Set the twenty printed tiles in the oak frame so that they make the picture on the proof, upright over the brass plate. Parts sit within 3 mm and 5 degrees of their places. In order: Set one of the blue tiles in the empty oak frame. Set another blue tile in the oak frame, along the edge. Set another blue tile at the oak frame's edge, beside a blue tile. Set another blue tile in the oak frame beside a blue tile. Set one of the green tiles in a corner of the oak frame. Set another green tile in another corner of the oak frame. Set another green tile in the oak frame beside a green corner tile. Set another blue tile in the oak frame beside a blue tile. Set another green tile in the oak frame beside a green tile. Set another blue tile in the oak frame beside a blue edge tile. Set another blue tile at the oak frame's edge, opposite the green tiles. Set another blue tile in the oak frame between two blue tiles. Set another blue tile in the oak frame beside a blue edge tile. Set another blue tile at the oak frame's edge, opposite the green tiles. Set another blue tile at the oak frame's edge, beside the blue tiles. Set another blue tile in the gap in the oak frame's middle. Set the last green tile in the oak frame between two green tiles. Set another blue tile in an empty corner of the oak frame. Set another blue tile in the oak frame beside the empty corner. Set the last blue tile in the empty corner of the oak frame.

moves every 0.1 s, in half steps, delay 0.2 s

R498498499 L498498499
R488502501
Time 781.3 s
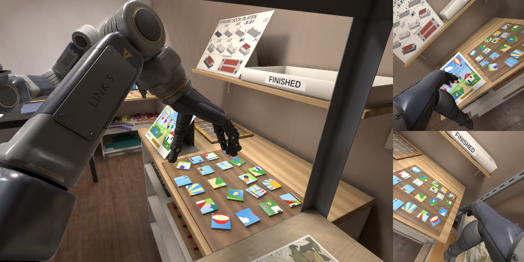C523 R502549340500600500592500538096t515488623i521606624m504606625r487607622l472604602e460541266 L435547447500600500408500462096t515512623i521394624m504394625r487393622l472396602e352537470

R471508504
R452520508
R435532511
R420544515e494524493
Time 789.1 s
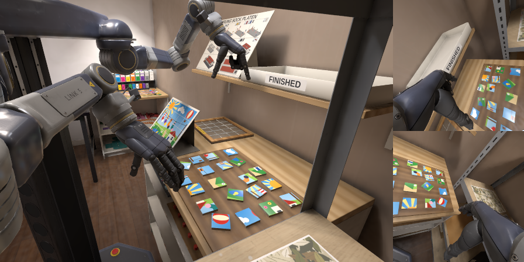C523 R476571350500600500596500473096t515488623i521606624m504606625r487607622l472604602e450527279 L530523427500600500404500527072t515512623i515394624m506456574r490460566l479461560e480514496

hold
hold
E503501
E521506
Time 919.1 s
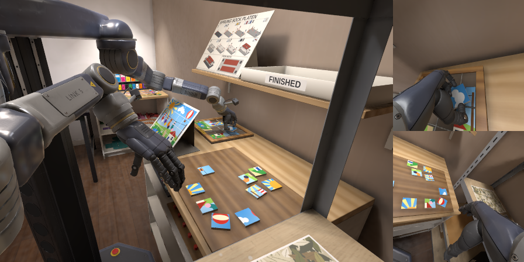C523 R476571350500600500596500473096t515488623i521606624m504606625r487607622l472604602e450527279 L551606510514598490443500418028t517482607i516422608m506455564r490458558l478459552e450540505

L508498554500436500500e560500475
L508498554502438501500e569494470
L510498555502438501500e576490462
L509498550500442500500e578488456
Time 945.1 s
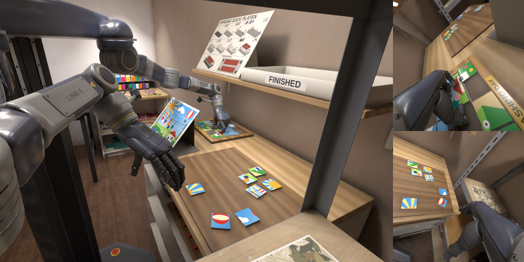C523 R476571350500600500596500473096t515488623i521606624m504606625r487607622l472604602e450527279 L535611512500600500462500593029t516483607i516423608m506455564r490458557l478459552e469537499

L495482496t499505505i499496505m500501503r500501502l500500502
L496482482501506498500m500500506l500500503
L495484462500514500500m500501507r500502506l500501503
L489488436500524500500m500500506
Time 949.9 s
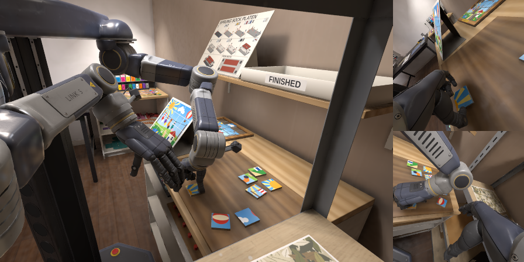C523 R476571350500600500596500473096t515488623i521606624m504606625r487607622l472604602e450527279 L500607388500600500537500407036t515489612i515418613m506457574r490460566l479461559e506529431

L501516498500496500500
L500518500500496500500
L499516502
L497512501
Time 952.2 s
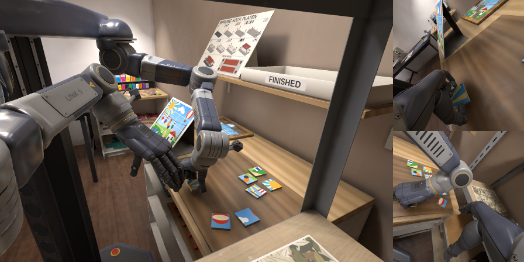C523 R476571350500600500596500473096t515488623i521606624m504606625r487607622l472604602e450527279 L501607388500600500544500410028t517483607i516423608m506456567r490460560l479460554e505529432

L510496512500446500500e499506532
L514496514500440500500m500499499r500499499l500499499e499506538
L516496514498438499500e497510544
L515498516500438500500e494512547
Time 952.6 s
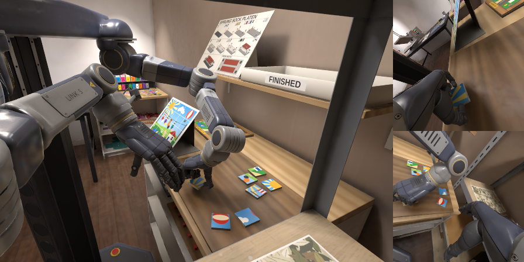C523 R476571350500600500596500473096t515488623i521606624m504606625r487607622l472604602e450527279 L503606390500600500573501432028t516483607i516423608m506456565r490459559l479459553e505531437

L517498519500438500500e491512548
L518498520500438500500e487514553
L520498520500438500500e484514554
L520498522501438498500e484512556
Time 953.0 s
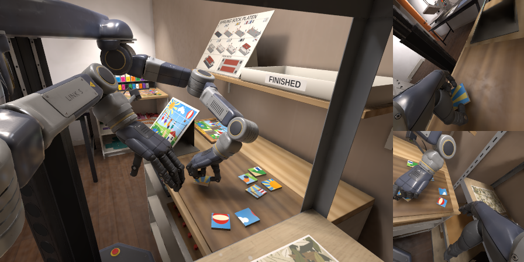C523 R476571350500600500596500473096t515488623i521606624m504606625r487607622l472604602e450527279 L507606394499600500597501474029t516483607i516423608m506455564r490458558l478459552e504534448

L521498523501438498500e479512556
L523498523498438499500e477510556
L523498525498438499500e473512556
L524498528500438500500e469512557
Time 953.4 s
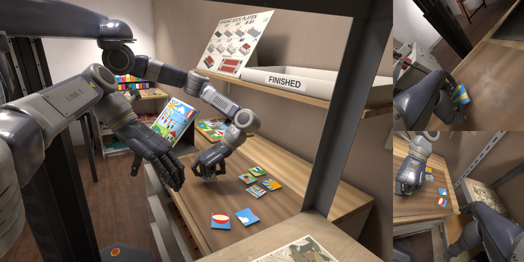C523 R476571350500600500596500473096t515488623i521606624m504606625r487607622l472604602e450527279 L513606399500600500598500522029t516483607i516423608m506455564r490458558l478459552e500536460

L526498529500438500500e467510554
L527500531500438500500e464510553
L528498534500438500500e462510550
L529498536501438498500e458508551
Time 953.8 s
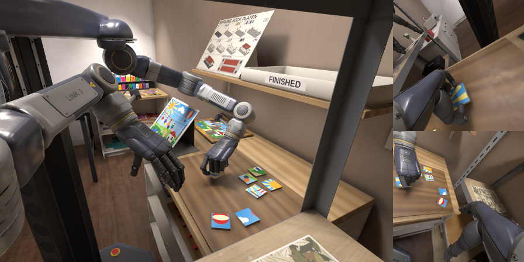C523 R476571350500600500596500473096t515488623i521606624m504606625r487607622l472604602e450527279 L519606405500600500576500565029t516483607i516423608m506455564r490458558l478459552e493539473

L530498539501438498500e457508548
L532498540500438500500e456506544
L534498542500438500500e456506539
L532498546500438500500e455504537
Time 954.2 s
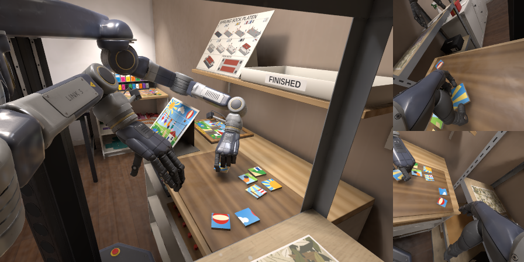C523 R476571350500600500596500473096t515488623i521606624m504606625r487607622l472604602e450527279 L526606413500600500537500593029t516483607i516423608m506455564r490458558l478459552e484541485

L533498550500438500500e455500535
L536498554501436498500e459498532
L538498559501436498500e462496529
L537498562500438500500t499496499i501506498e466496524
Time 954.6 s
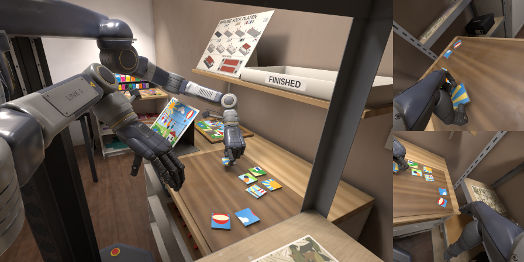C523 R476571350500600500596500473096t515488623i521606624m504606625r487607622l472604602e450527279 L534606424499600500489500599029t516483607i516423608m506455564r490458558l478459552e474541493

L537498567500438500500e468490522
L539498574501438498500e473486520
L538498582501438498500e476484519
L535498590500438500500
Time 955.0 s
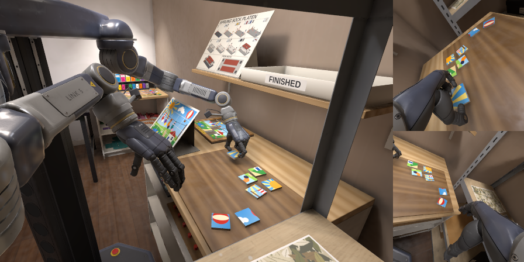C523 R476571350500600500596500473096t515488623i521606624m504606625r487607622l472604602e450527279 L543606439500600500444500583029t516483607i517423608m506455564r490458558l478459552e465540499

L536498600500436500500
L535498609500438500500e487484512
L530498615500442500500
L524498622502444501500
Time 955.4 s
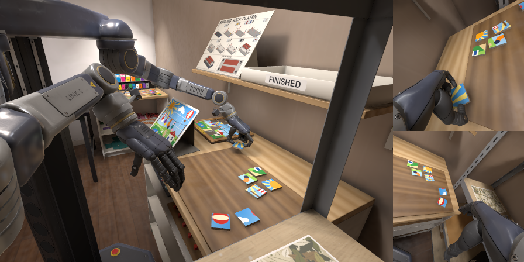C523 R476571350500600500596500473096t515488623i521606624m504606625r487607622l472604602e450527279 L551606460500600499412500547029t516483607i517423608m506455564r490458558l478459552e460537503

L517498623503448499500e489492507
L512498624501454498500e493490506
L505498625500460500500e494494504
L499498625502464501500e493498502
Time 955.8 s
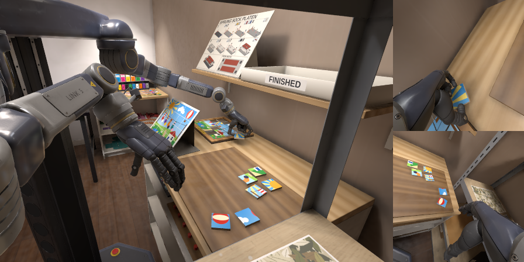C523 R476571350500600500596500473096t515488623i521606624m504606625r487607622l472604602e450527279 L557606487500600500400500507029t516483607i517423608m506455564r490458558l478459552e457535505

L491498624502468501500e496500501
L486498625501472498500
L480498625501474498500
L477498620502478501500e510500495
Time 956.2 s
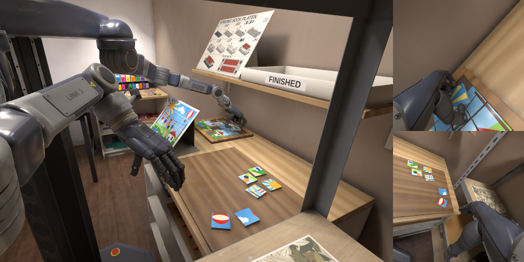C523 R476571350500600500596500473096t515488623i521606624m504606625r487607622l472604602e450527279 L556606516500600499402499481029t516483607i517423608m506455564r490458558l478459552e455534506

L477498602502482501500e517498495
L479498582503488499500e515502495
L483500558503492499500
L489498536
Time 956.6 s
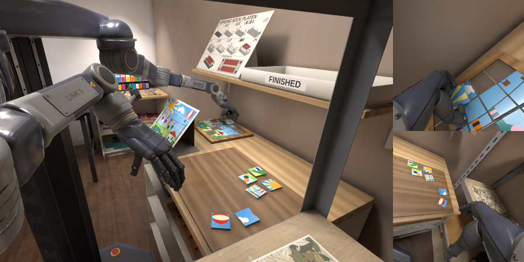C523 R476571350500600500596500473096t515488623i521606624m504606625r487607622l472604602e450527279 L552606540500600499406499465029t516483607i517423608m506455564r490458558l478459552e457535505

L493502514500498500500
L495506502
hold
hold
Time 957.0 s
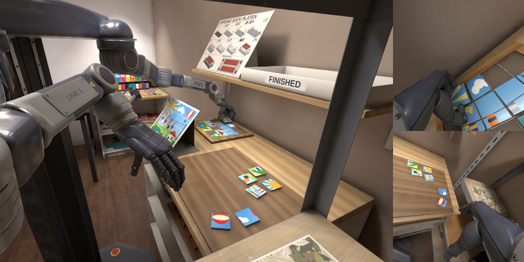C523 R476571350500600500596500473096t515488623i521606624m504606625r487607622l472604602e450527279 L550607547500600499407500463029t516483607i517423608m506455564r490458558l478459552e459536504

L498498499
hold
hold
hold
hold
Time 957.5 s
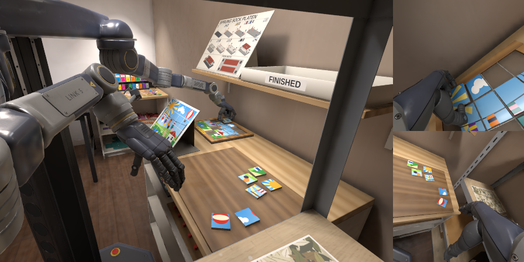C523 R476571350500600500596500473096t515488623i521606624m504606625r487607622l472604602e450527279 L550608548500600500407500463029t516483607i517423608m506455564r490458558l478459552e459536503

L497496497
L496496494
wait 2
L498496499
hold
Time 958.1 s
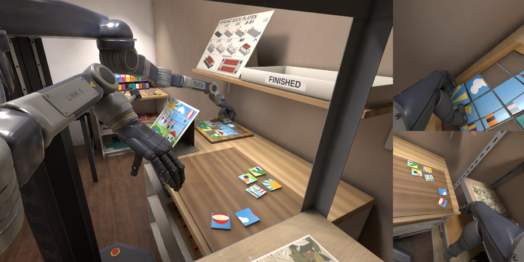C523 R476571350500600500596500473096t515488623i521606624m504606625r487607622l472604602e450527279 L550608547500600500407500463029t516483607i517423608m506455564r490458558l478459552e459536504

L498500499
L497506501
L497510501
L498512499
L499510497
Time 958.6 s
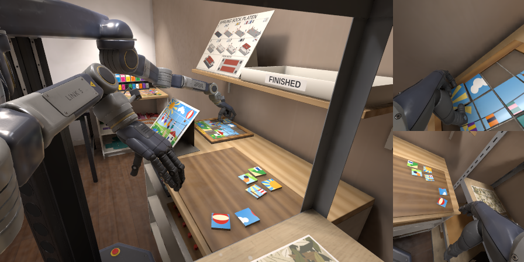C523 R476571350500600500596500473096t515488623i521606624m504606625r487607622l472604602e450527279 L550609548500600500407500463029t516483607i517423608m506455564r490458558l478459552e459537503

L498504499
L500500500
L498500499
L498500499
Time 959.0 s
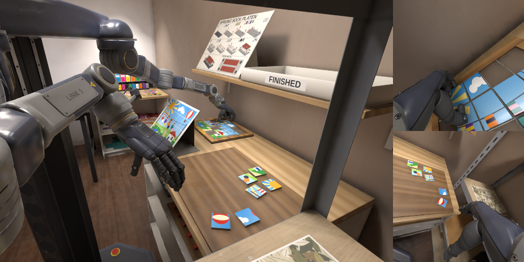C523 R476571350500600500596500473096t515488623i521606624m504606625r487607622l472604602e450527279 L550611548500600500407500463029t516483607i517423608m506455564r490458558l478459552e461538502

hold
hold
hold
hold
Lt500498500i500503499
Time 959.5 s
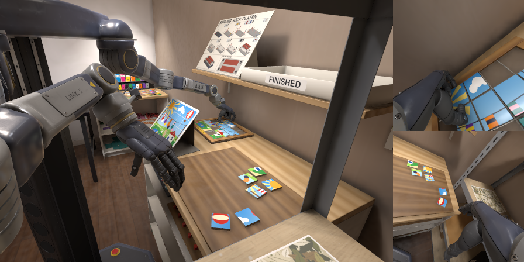C523 R476571350500600500596500473096t515488623i521606624m504606625r487607622l472604602e450527279 L550611548500600500407500462029t516483607i517423608m506455564r490458558l478459552e462538502

L499496497t500500501i500501500
L499492497t500502500i500498500
L496488499t500503501i500497502
L496484499t499505504i499495505m500500502r500501502l500501501
L497482497t499503503m500501505l500500503
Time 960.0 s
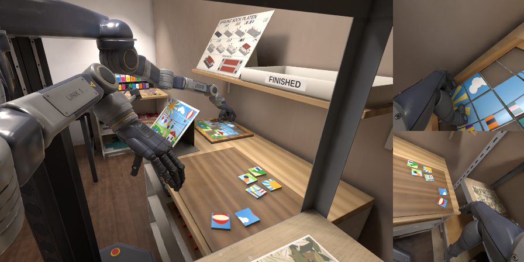C523 R476571350500600500596500473096t515488623i521606624m504606625r487607622l472604602e450527279 L551611548500600500407500463030t516484607i517423608m506455564r490458558l478459552e461538502

L502482482500498500500t499502503m500500506r500503504l500500503
L509486463t500501501m500500506l500501503
L517490436m500500505r500501503l500501503e490484509
L522494417500498500500r500500502e495480509
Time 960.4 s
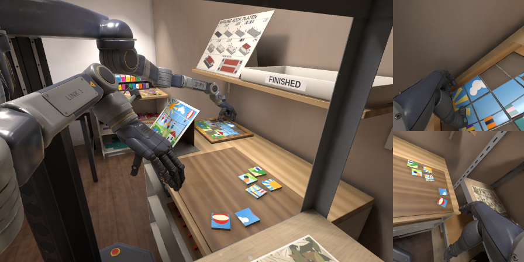C523 R476571350500600500596500473096t515488623i521606624m504606625r487607622l472604602e450527279 L551607545500600500408500462036t515488611i516418613m506456569r490461561l478459555e459537503

L527496397m500500502r500500502e507480505
L528498383500498500500m500500501r500499503l501501503
L526500376500496500500
L522500376
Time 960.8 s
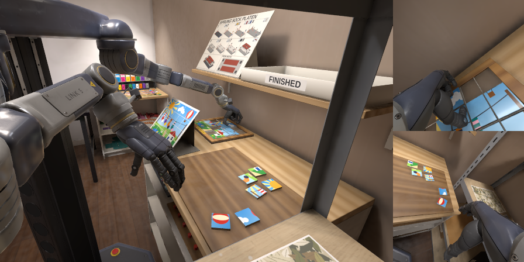C523 R476571350500600500596500473096t515488623i521606624m504606625r487607622l472604602e450527279 L557607526500600500408500461036t515488612i516418613m506456574r490461564l478460557e458533505

L518498377498496499500e533500486
L516498376498494499500e538502482
L514498375e541508477
L509500376500496500500e545514470
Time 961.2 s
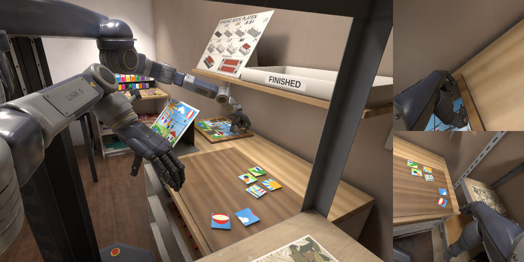C523 R476571350500600500596500473096t515488623i521606624m504606625r487607622l472604602e450527279 L562607498500600500409500459036t515488612i516418613m506456574r490460566l479461560e463531503

L506498374500496500500e547514466
L501498375500494500500e551512461
L497498375500494500500e553512455
L495498375500496500500e553514449
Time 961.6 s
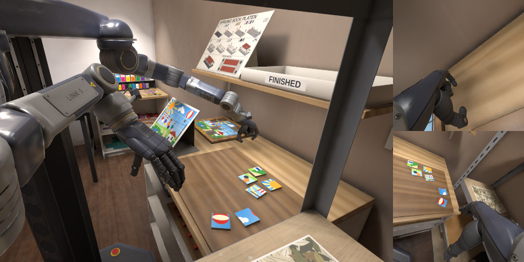C523 R476571350500600500596500473096t515488623i521606624m504606625r487607622l472604602e450527279 L564607470500600500410500456036t515488612i516418613m506456574r490460566l479461560e472534498

L490498375500496500500e556512442
L489498374500494500500e554514435
L486498376500494500500e552514428
L482498376500494500500e550512422
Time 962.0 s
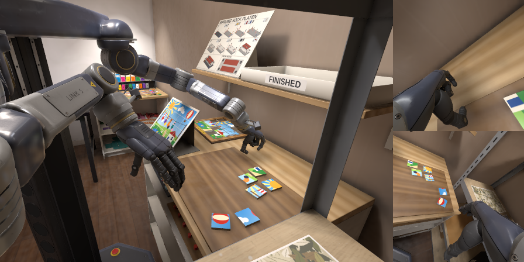C523 R476571350500600500596500473096t515488623i521606624m504606625r487607622l472604602e450527279 L563607443500600500412500452036t515488612i516418613m506456574r490460566l479461560e484536487

L476498378500494500500e546510417
L474498380500492500500e539510410
L470496378500492500500e535508404
L469496382500492500500e528506401
